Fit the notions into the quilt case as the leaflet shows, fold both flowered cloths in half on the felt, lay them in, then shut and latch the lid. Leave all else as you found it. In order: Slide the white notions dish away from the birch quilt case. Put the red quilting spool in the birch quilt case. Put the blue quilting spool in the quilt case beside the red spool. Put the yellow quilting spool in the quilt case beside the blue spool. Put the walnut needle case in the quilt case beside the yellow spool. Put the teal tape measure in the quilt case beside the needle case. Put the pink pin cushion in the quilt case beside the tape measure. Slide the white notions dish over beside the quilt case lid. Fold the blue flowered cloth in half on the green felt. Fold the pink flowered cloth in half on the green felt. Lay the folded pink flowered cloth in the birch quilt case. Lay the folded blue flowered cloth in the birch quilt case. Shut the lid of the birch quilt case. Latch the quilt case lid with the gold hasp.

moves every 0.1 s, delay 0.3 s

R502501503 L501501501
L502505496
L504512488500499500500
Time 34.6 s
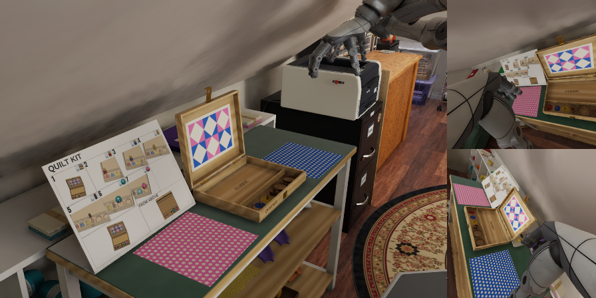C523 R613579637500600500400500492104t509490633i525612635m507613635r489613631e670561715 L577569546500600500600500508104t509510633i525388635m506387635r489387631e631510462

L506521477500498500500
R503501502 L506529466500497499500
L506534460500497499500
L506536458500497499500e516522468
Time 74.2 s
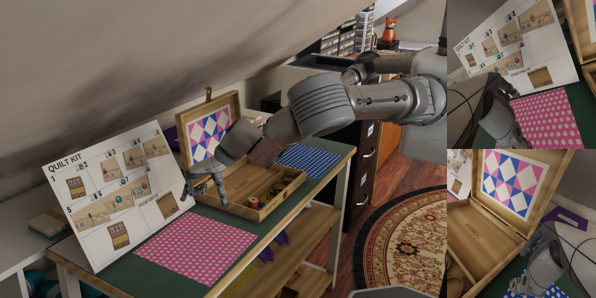C523 R552659633494595468403503525029t513519634i516582635m507547580r489543571e657597693 L487653519500600500598500483073t509510633i517389635m507453581r489457572e549559443

R491502553507504498500
R489502552507504498500
R486501551508504499500
R485502551508504499500
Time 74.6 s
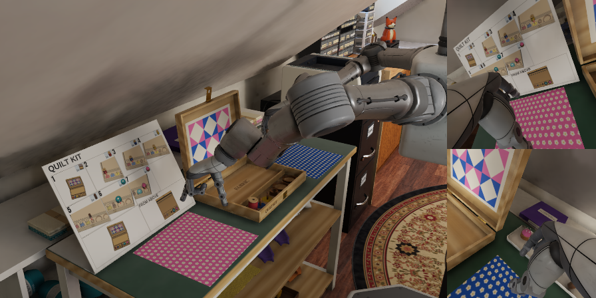C523 R552659656495597477405502530029t513519634i516582635m507547580r489543571e663590696 L487653519500600500599500483073t509510633i517389635m507453581r489457572e549559443

R484502551508504499500e471496491
R484503550508505498500e467497488
R484502550508505498500e466502487
R487501544507504499500e468503487
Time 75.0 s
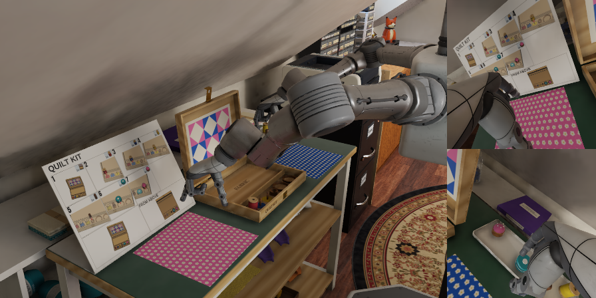C523 R546660679497599487406502535029t513519634i516582635m507547580r489543571e660586695 L487653519500600500599500483073t509510633i517389635m507453581r489457572e549559443

R491503533505503500500
R495500520504502500500
R499502507
R501501501
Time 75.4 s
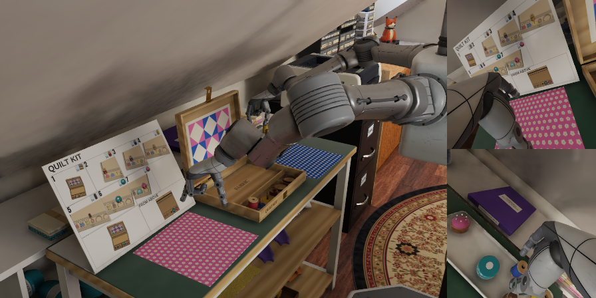C523 R540661700500600497409501541029t513519634i516582635m507547580r489543571e653584693 L487653519500600500599500483073t509510633i517389635m507453581r489457572e549559443

hold
hold
hold
R501511499t500502500i500499500
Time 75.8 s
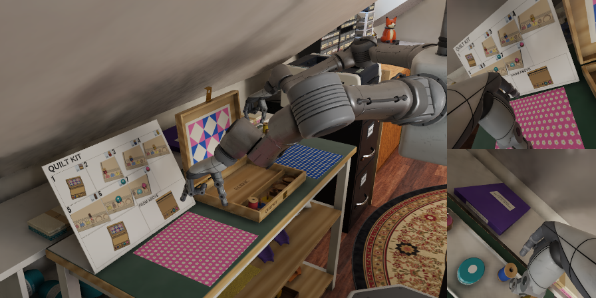C523 R538661705500600500409500542029t513519634i516582635m507547580r489543571e650584692 L487653519500600500599500483073t509510633i517389635m507453581r489457572e549559443

R500521499t501505500i500496500
R501526500
R502523500t501505500i500496500
R502514500t501504500i500496500
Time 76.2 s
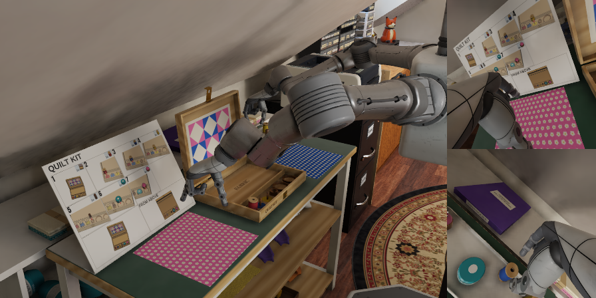C523 R538664705500600500409500542028t514520634i516581635m507547580r489543571e650585692 L487653519500600500599500483073t509510633i517389635m507453581r489457572e549559443

Rt501504500i500496500
Rt501504500i500496500
Rt501504500i500496500
Rt501504500i500496500
